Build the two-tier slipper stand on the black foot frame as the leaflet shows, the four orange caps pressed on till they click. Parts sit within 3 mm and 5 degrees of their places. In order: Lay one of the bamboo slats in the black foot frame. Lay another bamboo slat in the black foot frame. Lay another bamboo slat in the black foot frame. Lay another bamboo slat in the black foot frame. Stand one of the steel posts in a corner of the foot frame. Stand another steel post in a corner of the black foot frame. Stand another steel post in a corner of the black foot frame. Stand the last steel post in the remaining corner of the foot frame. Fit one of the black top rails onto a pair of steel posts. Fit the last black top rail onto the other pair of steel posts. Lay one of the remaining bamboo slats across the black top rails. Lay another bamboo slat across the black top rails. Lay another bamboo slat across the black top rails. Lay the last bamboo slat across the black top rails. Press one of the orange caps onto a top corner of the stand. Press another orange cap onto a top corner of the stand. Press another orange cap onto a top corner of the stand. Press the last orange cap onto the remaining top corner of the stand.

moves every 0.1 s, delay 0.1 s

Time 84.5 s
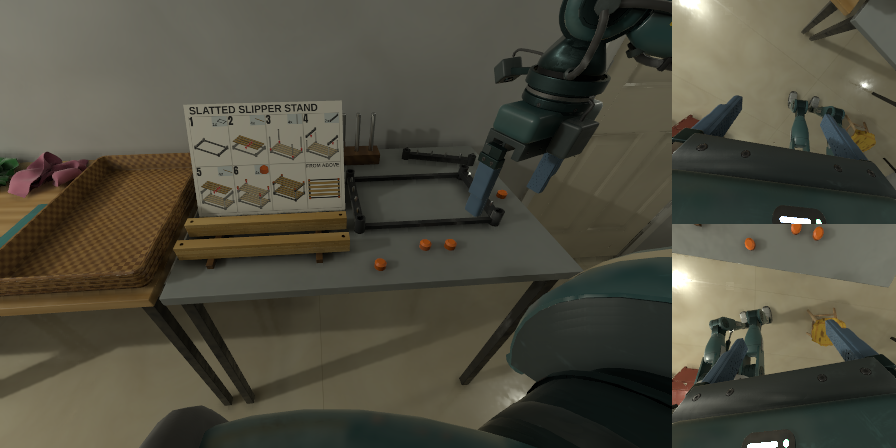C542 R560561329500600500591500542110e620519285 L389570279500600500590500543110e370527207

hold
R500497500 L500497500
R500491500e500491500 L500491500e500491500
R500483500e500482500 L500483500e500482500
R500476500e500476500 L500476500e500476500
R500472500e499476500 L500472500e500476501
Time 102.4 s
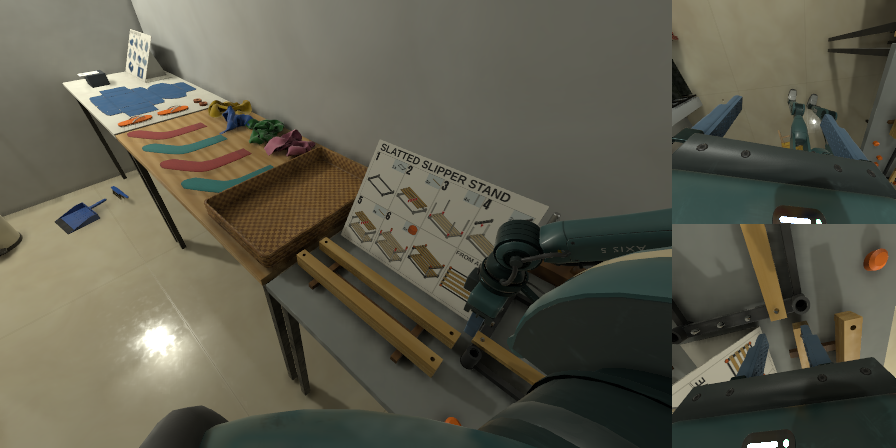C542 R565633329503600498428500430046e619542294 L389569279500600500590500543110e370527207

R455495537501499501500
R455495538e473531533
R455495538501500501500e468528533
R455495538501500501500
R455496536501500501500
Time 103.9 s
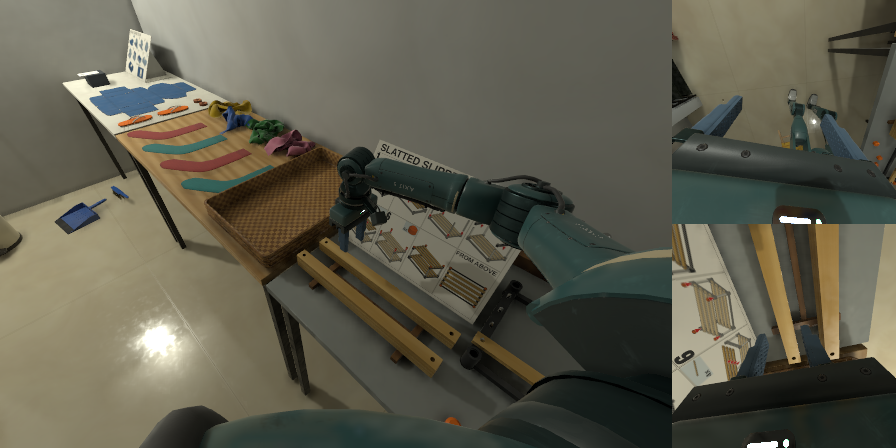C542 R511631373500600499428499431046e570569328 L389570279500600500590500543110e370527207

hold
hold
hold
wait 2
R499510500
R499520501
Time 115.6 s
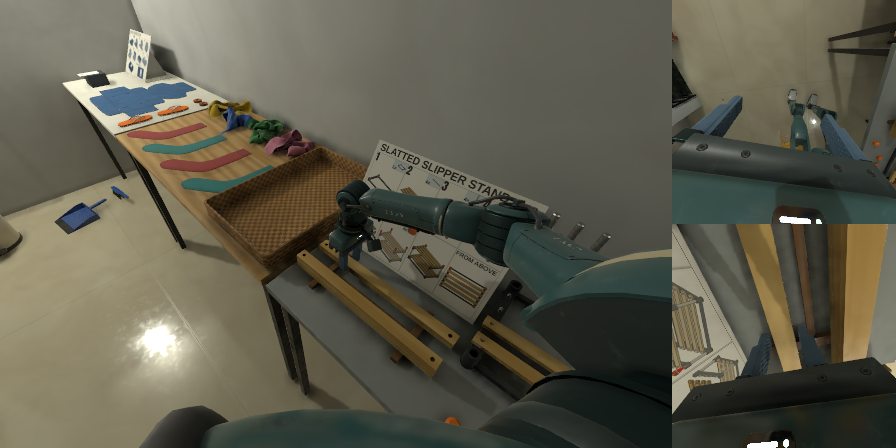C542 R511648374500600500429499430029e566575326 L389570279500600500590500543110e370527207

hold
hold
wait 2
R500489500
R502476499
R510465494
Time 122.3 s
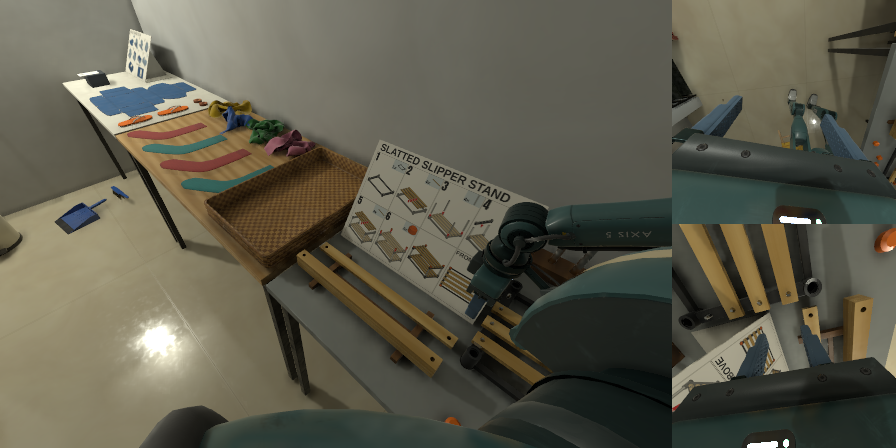C542 R568630333501600500428501431046e619541294 L389570279500600500590500543110e370527207

R450502528
R451503530500499500500
R453504532
R453504533e461528534
R454503534e458522532
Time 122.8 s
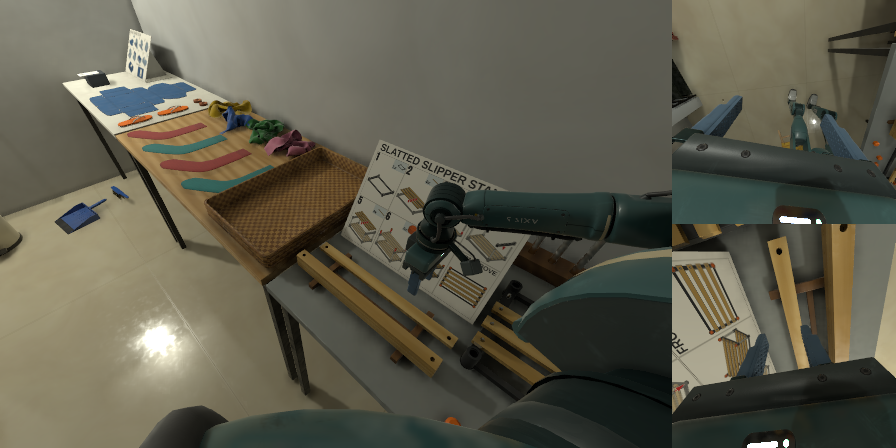C542 R540631349501600500428500430046e603560312 L389570279500600500590500543110e370527207

R454503535e456517530
R455503535e454516526
R455502535
R459501533
R465501529
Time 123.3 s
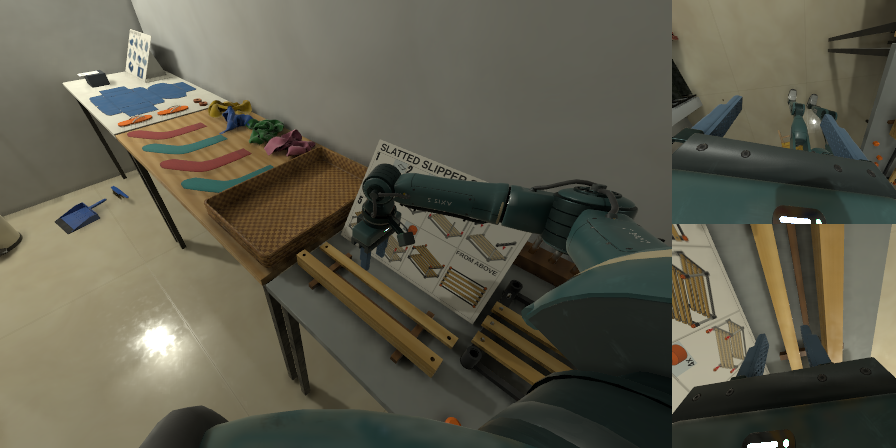C542 R517632367501600499428500430046e578568325 L389569279500600500590500543110e370527207

R475504521
R487508511
R495511504
R499510501
R500507500
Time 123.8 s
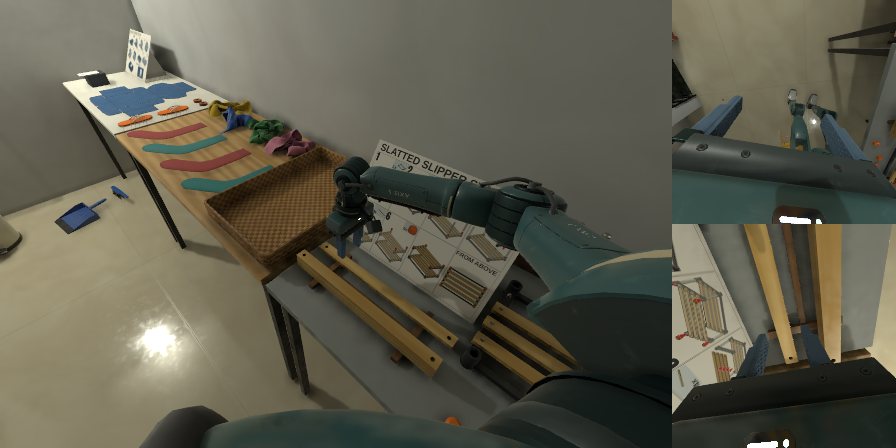C542 R509635373501600499428500430046e568570328 L389569279500600500590500543110e370527207

hold
hold
hold
hold
hold
R501509501500499500500
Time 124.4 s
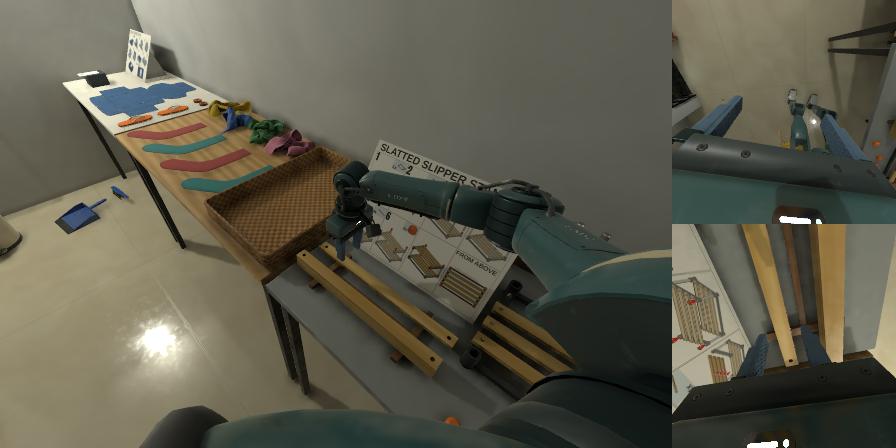C542 R509636373500600500428500430046e569570328 L389570279500600500590500543110e370527207

R503519503
R503527503
R503527502
R501524501501500501500
R500518501
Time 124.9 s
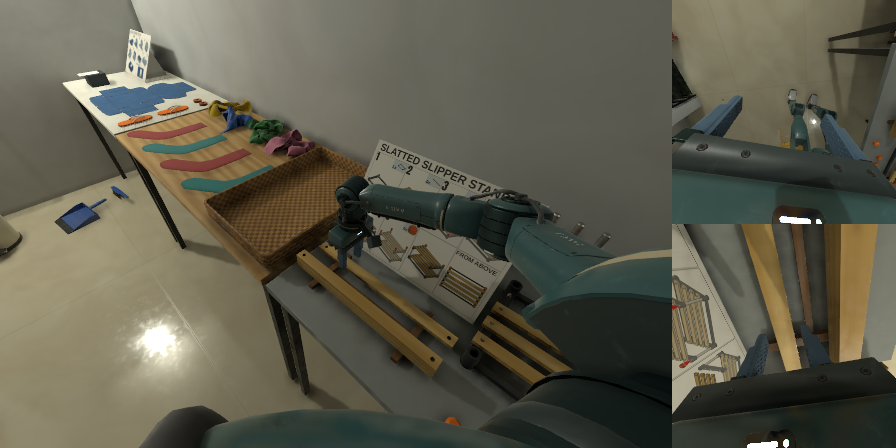C542 R511648374500600500429500430046e566574326 L389570279500600500590500543110e370527207

R500510500
R500503500
hold
R500500500500500500470
hold
hold
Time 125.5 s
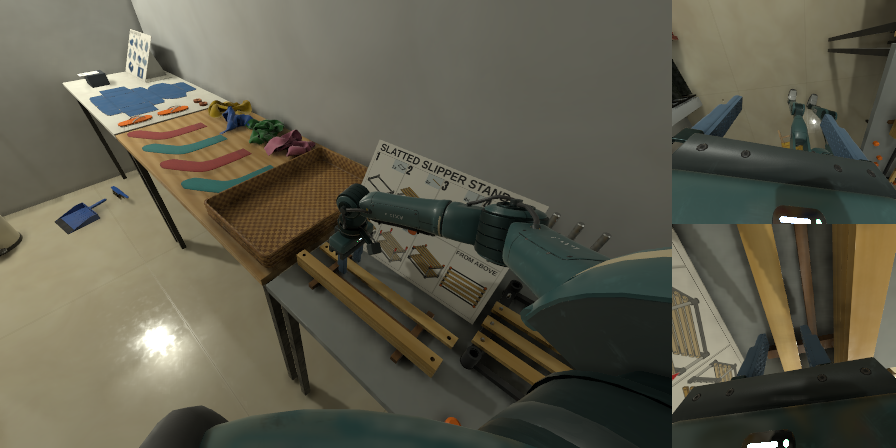C542 R511651374500600500429500430036e566575326 L389570279500600500590500543110e370527207

hold
hold
hold
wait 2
R500488500
R501476500
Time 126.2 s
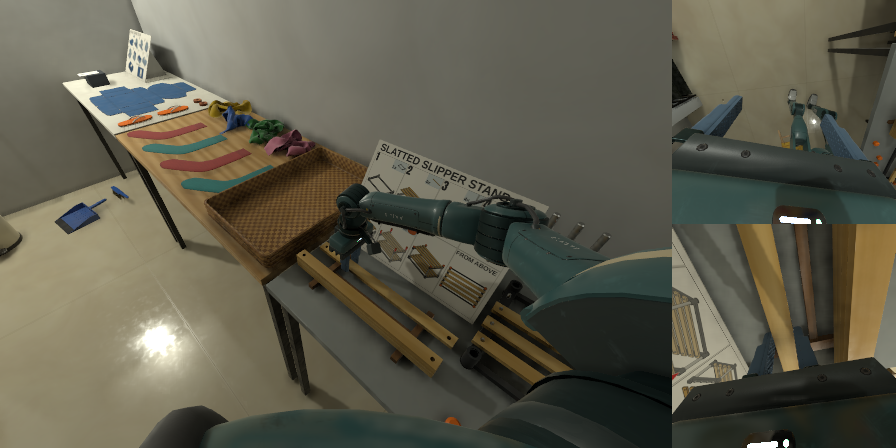C542 R511649374500600500429500430027e566575326 L389570279500600500590500543110e370527207

R506462498500499500500
R513457493
R524458486499499500500
R534464480499498499500
R542474474
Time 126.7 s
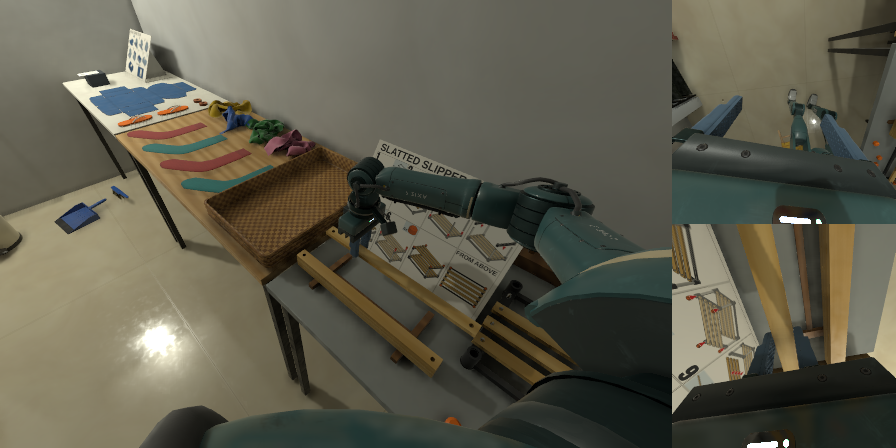C542 R520629369500600501430500428027e581566325 L389570279500600500590500543110e370527207

R545482470499498500500
R547489467499498500500
R547492467499498500500
R546496465499498500500
R546497465
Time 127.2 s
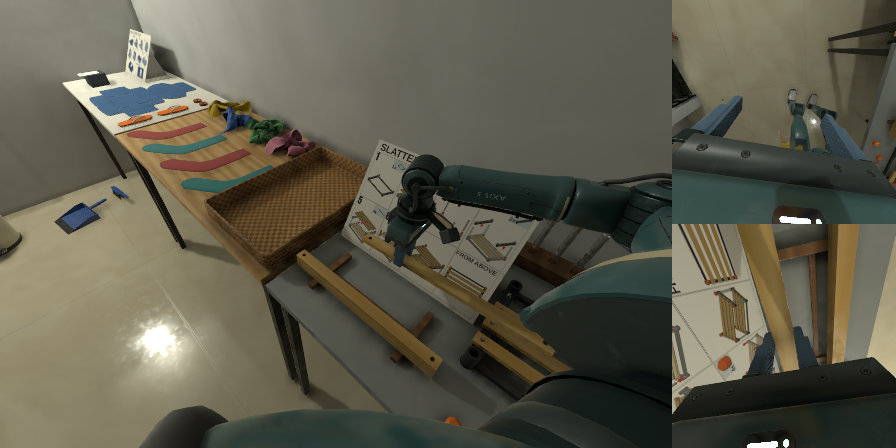C542 R546623351499600501433500426027e605556310 L389570279500600500590500543110e370527207

R545498465499499499500
R545499465
R544500464
R545501464499500500500
R545501465
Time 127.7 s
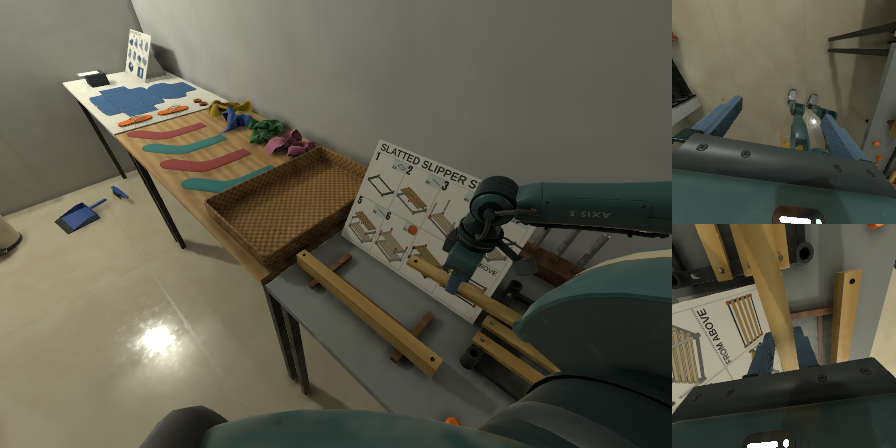C542 R569623333500600501434500425027e621538291 L389570279500600500590500543110e370527207

R546502466e512463459
R546502468
R547503470
R549504472499501500500
R551505477500502500500
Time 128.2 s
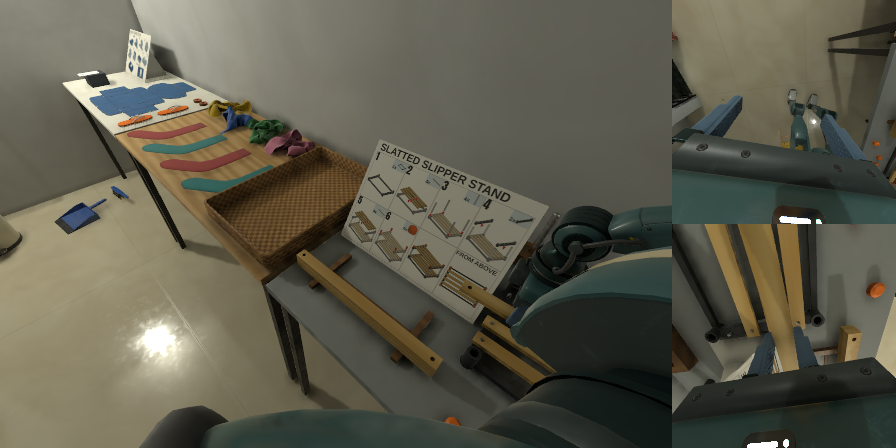C542 R594625317499600500433500425027e624519271 L389569279500600500590500543110e370527207

R552508488500502499500
R552511501500502499500
R546515519499502499500
R538517532500502500500
R525517537500502500500
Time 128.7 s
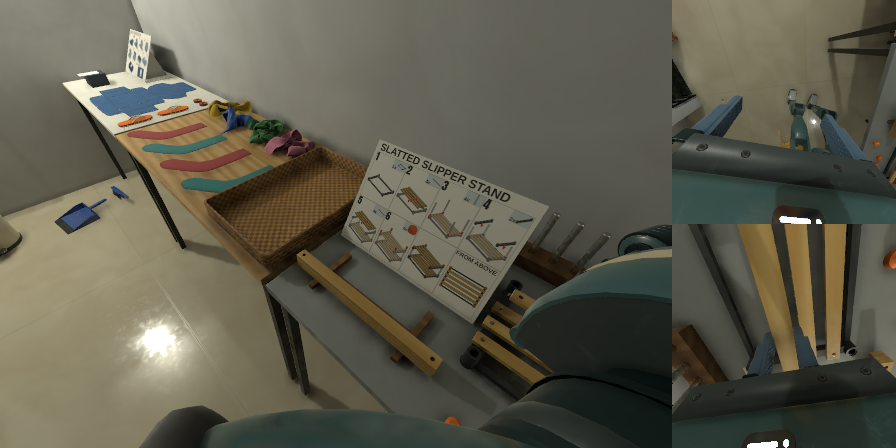C542 R616631321499600500431500428027e624520271 L389569279500600500590500543110e370527207

R516516534
R507515522
R503514510500500499500
R501511503
R500508501
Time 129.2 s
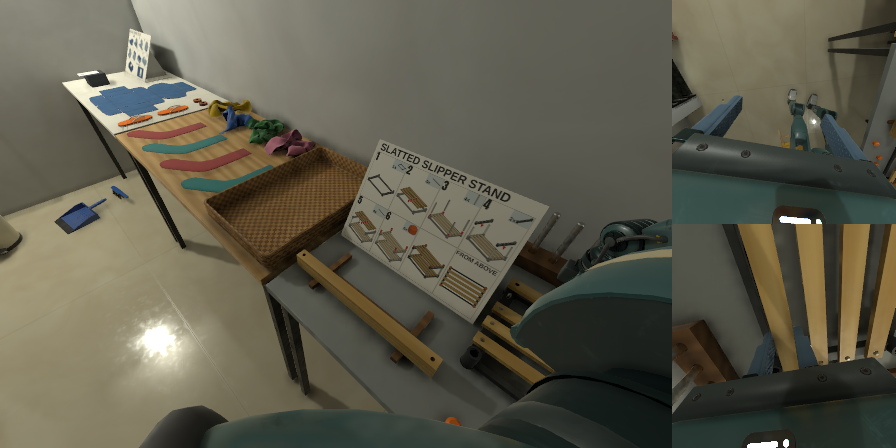C542 R620638331499600500430500429027e624528280 L389569279500600500590500543110e370527207

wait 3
R500500500
hold
hold
R498506499
R498512497501501499500
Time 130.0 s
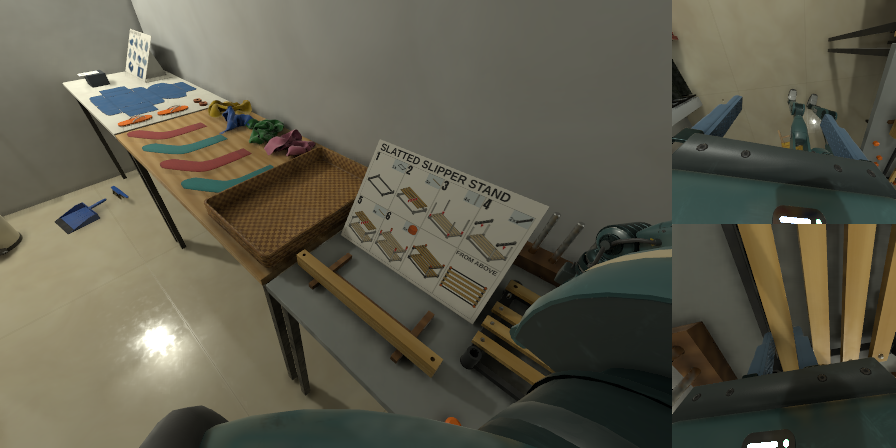C542 R620639331500600500430500429027e624529281 L389569279500600500590500543110e370527207

R498514498
R499512499
R500511500
R500511500499500499500
hold
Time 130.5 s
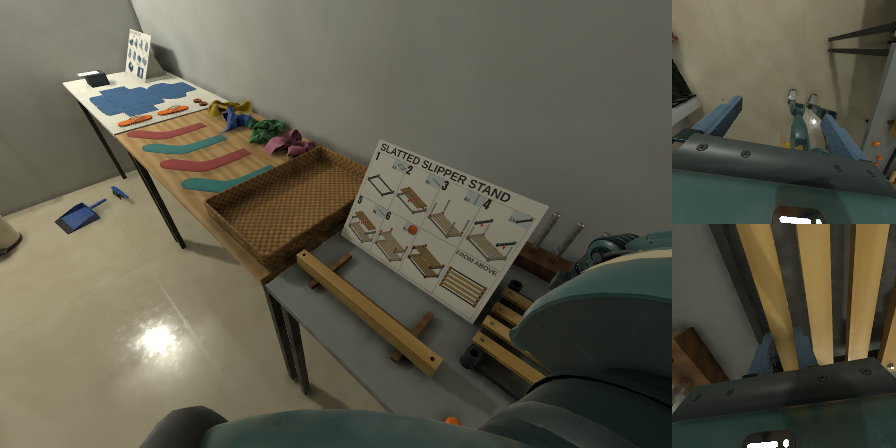C542 R620646330501600501429501429027e623532284 L389569279500600500590500543110e370527207

R500502500500500500500
hold
hold
hold
R500502500500500500513
hold
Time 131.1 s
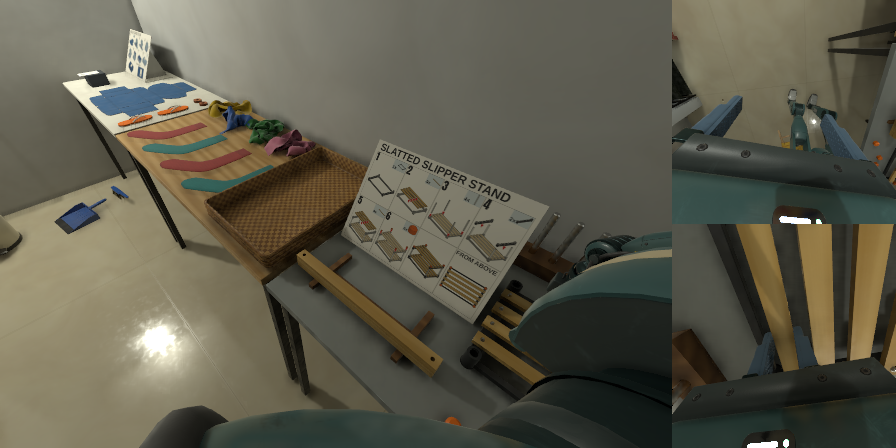C542 R620646331502600500429501429027e623532284 L389569279500600500590500543110e370527207

hold
hold
R500495500
R500486500
R502480501500500500496e503492488
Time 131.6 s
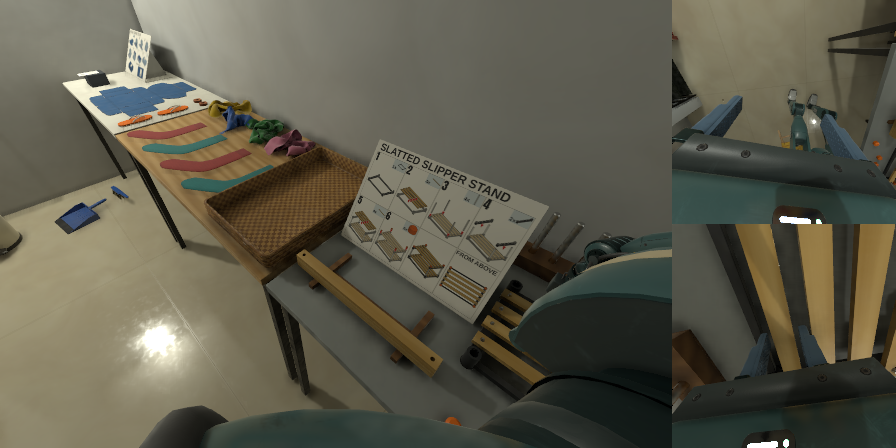C542 R620646330502600500429501429040e623531283 L389569279500600500590500543110e370527207

R506480503500501500500
R513478506500502500500
R522471510500503500500
R527464514500503500500
R528461519
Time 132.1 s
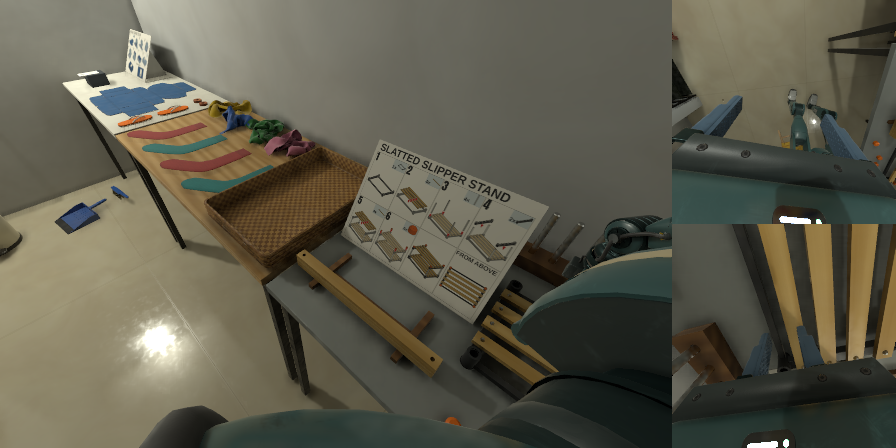C542 R626633333502600500427501431036e624527276 L389569279500600500590500543110e370527207

R525461526500500501500
R520462533500498501500
R515464538500497500500
R512467541500497500500
R511469544500497500500
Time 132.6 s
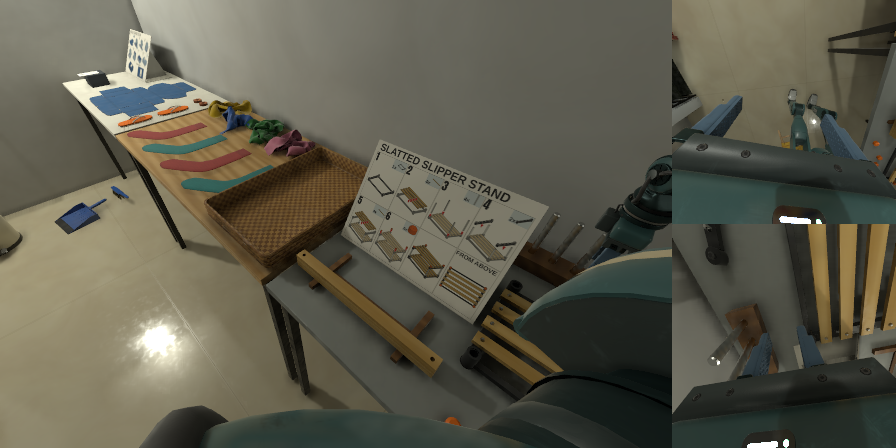C542 R637613349500600500428500430036e623530281 L389569279500600500590500543110e370527207

R512471545
R513474541500499499500
R512480533
R509490523
R505501513
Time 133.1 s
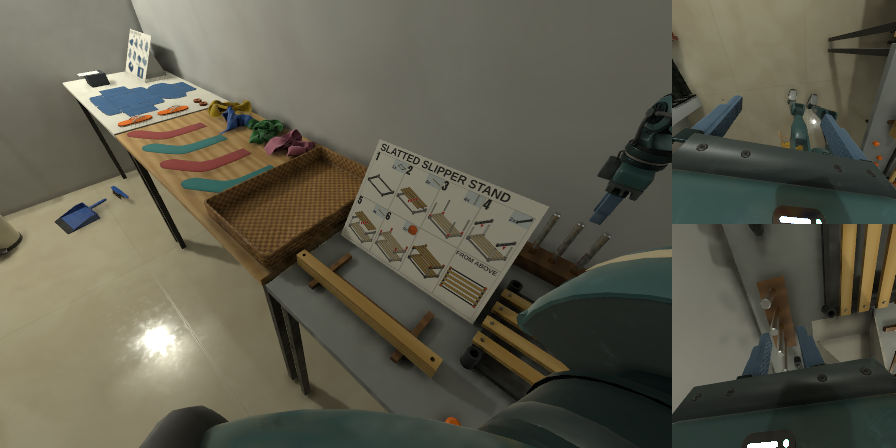C542 R643600368499600500430499429036e616543299 L389569279500600500590500543110e370527207

R503508505
R502509501
R501506500
hold
hold
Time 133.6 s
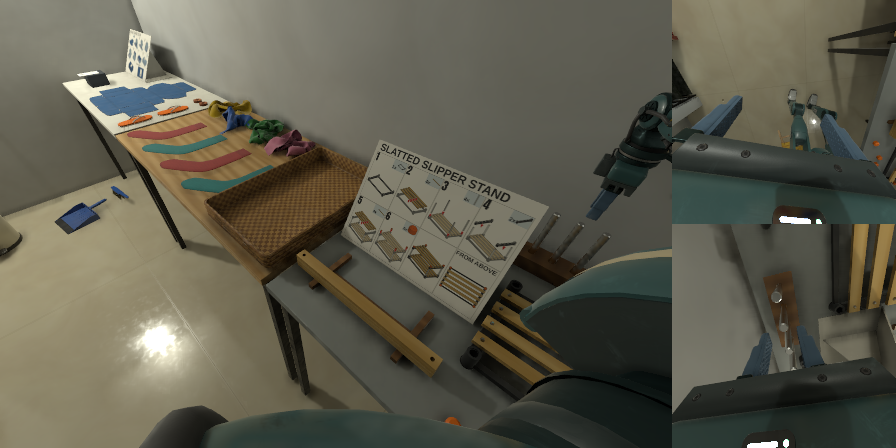C542 R644603370500600500430500429036e615545301 L389569279500600500590500543110e370527207

R500500500
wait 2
R499512502
R498524504501501500500
R498532504
R500533502
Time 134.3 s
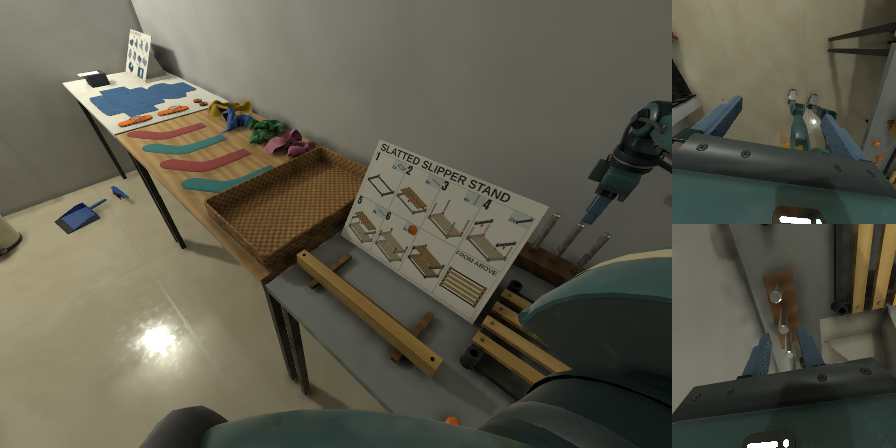C542 R643609371500600500429500429036e614547302 L389570279500600500590500543110e370527207

R500531501
R500526501
R500515500
hold
hold
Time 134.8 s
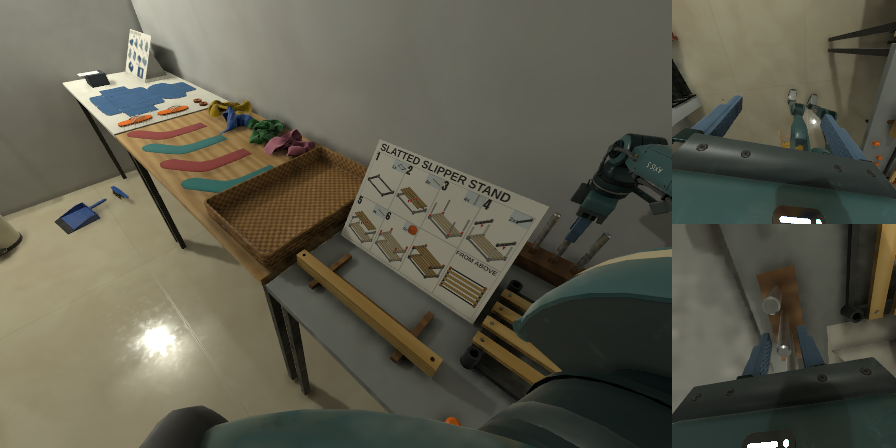C542 R643622371500600501429500429036e612551304 L389569279500600500590500543110e370527207

R500499500500500500471
hold
hold
hold
hold
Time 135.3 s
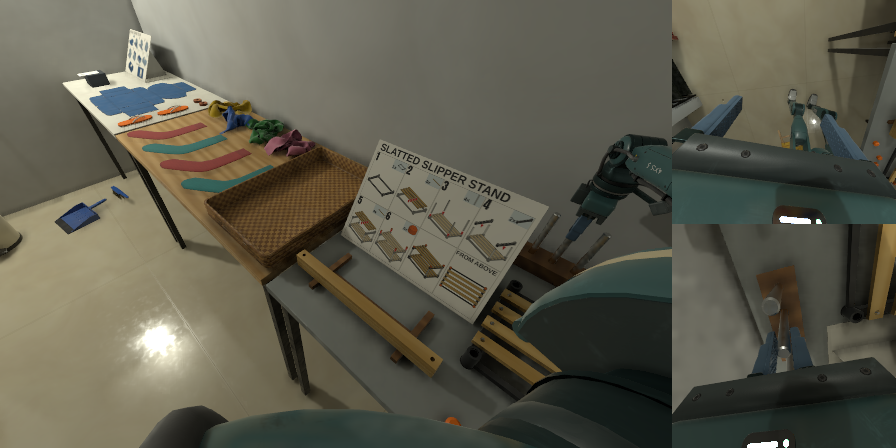C542 R643621371500600501429500429016e612551304 L389569279500600500590500543110e370527207

hold
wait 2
R500489500
R500477500
R501469500
R500470499
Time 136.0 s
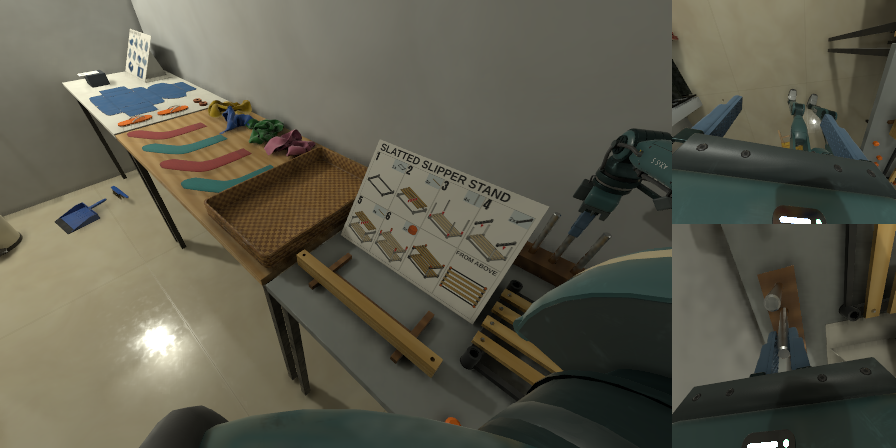C542 R643615371500600501429500429015e613548303 L389569279500600500590500543110e370527207

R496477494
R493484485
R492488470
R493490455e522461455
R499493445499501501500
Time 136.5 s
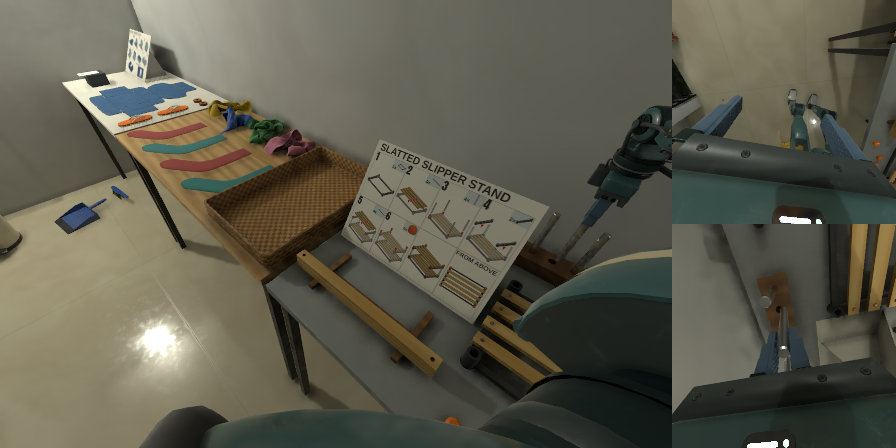C542 R641605363501600501429501429015e621535288 L389569279500600500590500543110e370527207

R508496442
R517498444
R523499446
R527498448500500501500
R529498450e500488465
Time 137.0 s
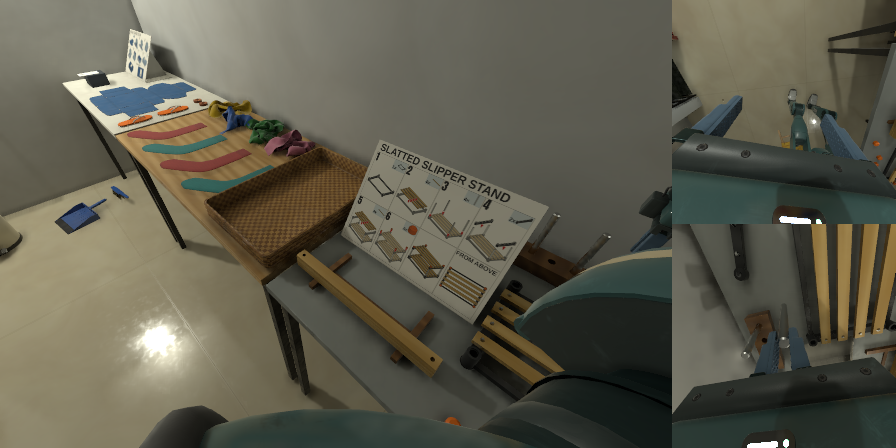C542 R648604335500600501429501430004e624520266 L389570279500600500590500543110e370527207

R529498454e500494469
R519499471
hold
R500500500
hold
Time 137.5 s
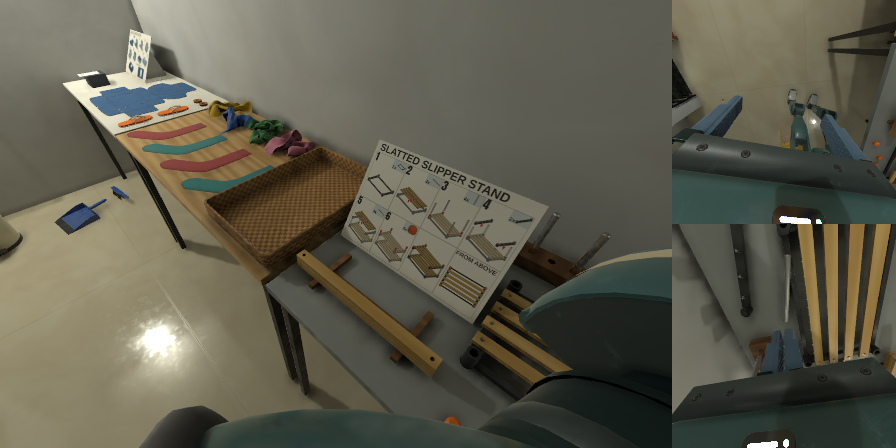C542 R657603320500600501429501429004e624518258 L389569279500600500590500543110e370527207

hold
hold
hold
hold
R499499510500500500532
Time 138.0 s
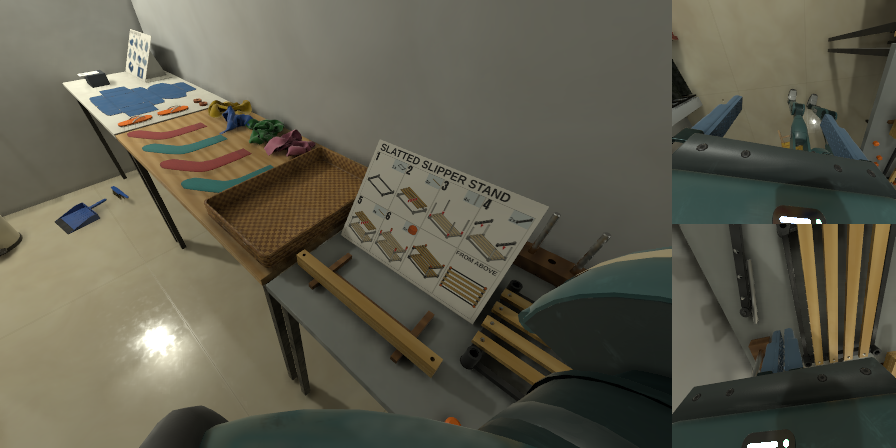C542 R657603320500600501429500429004e624518258 L389569279500600500590500543110e370527207

R498498522
R497498536
R497497544
R496496549
R495494551500499499500
